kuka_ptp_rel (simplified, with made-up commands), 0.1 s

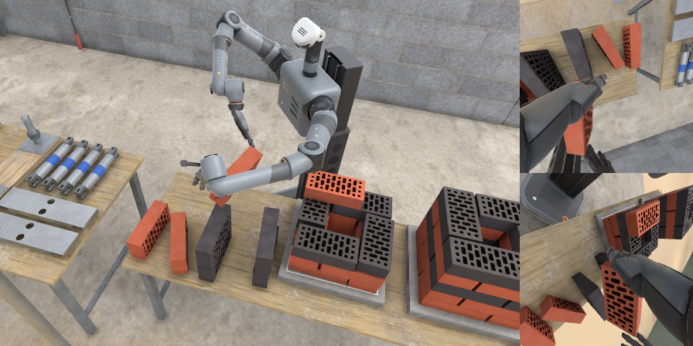R joints 122 51 -108 110 -51 37 79, 447 94 441, 67 24 -71, -71 50 -50, 28, tips 58 103 74, 33 143 96, 6 152 102, -22 146 95. L joints 77 73 -73 56 -42 98 -99, 605 266 519, -18 -96 -21, -7 -21 98, 28, tips 58 -103 74, 33 -143 96, 6 -153 102, -23 -152 86. Torso joints 635. Base. Camera 811 1200 1455, -29 -63 -72, -93 38 5

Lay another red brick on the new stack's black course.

R: PTP_REL {A1 0.25, A2 0.13, A3 -0.04, A4 0.31, A5 -0.11, A6 -0.09, A7 0.27}
R: GRIP(28.2)
R: SET_ring({ring_x 0.0, ring_y -0.1, ring_z 1.1})
L: PTP_REL {A1 -0.07, A2 0.41, A3 0.13, A4 0.63, A5 0.05, A6 -0.17, A7 0.16}
L: GRIP(27.7)
SET_base({forward -2.3, left 0.0, turn_left -0.11})
